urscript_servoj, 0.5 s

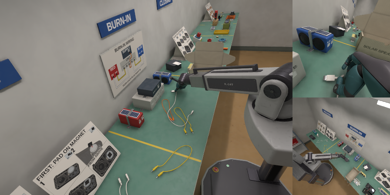R joints 42 69 102 -38 -37 94, 522 -498 23, 41 -10 -91, -24 -97 0, 10, tips 17 27 104, 17 68 105, 6 37 87, -9 31 79, -18 32 70. Torso joints 702. Base. Camera 373 633 785, 29 -76 -58, -96 -25 -15
servoj([0.7355, 1.2118, 0.102, -0.6683, -0.6440, 1.6478])
rq_move(227)
set_thumb([0.017, 0.027, 0.104])
set_index([0.017, 0.068, 0.105])
set_middle([0.006, 0.037, 0.087])
set_ring([-0.009, 0.031, 0.079])
set_little([-0.018, 0.032, 0.070])
set_torso([0.702])
set_base([0.000, 0.000, 0.0000])

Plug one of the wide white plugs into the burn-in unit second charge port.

servoj([0.7391, 1.2655, 0.106, -0.5724, -0.7636, 1.3457])
rq_move(226)
set_ring([-0.009, 0.031, 0.078])
set_little([-0.018, 0.032, 0.071])
